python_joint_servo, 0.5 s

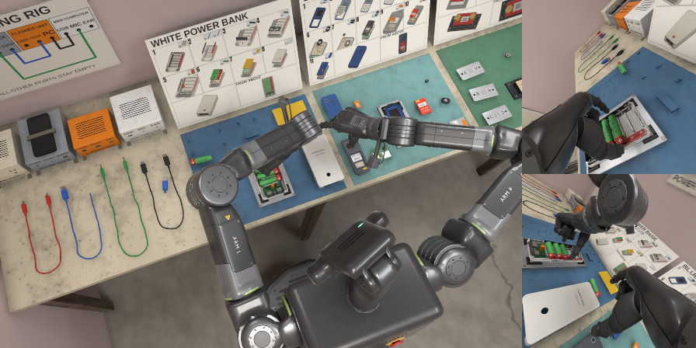R joints 126 64 -120 126 69 -32 35, 485 -161 100, 20 17 -97, 74 62 26, 60, tips 15 -4 125, 15 98 126, 6 44 74, -10 40 66, -21 39 60. L joints 116 3 -114 82 101 -105 164, 492 52 48, 0 -1 -100, 1 -100 1, 45, tips 16 -7 125, 15 -87 125, 6 -45 63, -10 -43 56, -22 -41 51. Torso joints 185. Base. Camera 55 209 1279, 32 -10 -94, -34 -94 -1
right.servo_j([2.207, 1.116, -2.091, 2.191, 1.211, -0.552, 0.610])
right.gripper.move(0.060)
right.move_thumb(0.015, -0.004, 0.125)
right.move_index(0.015, 0.098, 0.126)
right.move_middle(0.006, 0.044, 0.074)
right.move_ring(-0.010, 0.040, 0.066)
right.move_little(-0.021, 0.039, 0.060)
left.servo_j([2.025, 0.047, -1.988, 1.439, 1.757, -1.835, 2.860])
left.gripper.move(0.045)
left.move_thumb(0.016, -0.007, 0.125)
left.move_index(0.015, -0.087, 0.125)
left.move_middle(0.006, -0.045, 0.063)
left.move_ring(-0.010, -0.043, 0.056)
left.move_little(-0.022, -0.041, 0.051)
torso.move(0.185)
base.move(0.000, 0.000, 0.000)

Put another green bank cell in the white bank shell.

right.servo_j([2.199, 1.114, -2.093, 2.190, 1.202, -0.548, 0.615])
right.move_thumb(0.014, -0.005, 0.124)
right.move_index(0.015, 0.098, 0.125)
left.servo_j([2.082, 0.151, -2.012, 1.627, 1.578, -1.723, 2.581])
left.gripper.move(0.060)
left.move_thumb(0.016, 0.004, 0.125)
left.move_index(0.015, -0.098, 0.125)
left.move_middle(0.006, -0.043, 0.073)
left.move_ring(-0.010, -0.039, 0.064)
left.move_little(-0.021, -0.039, 0.056)
torso.move(0.187)
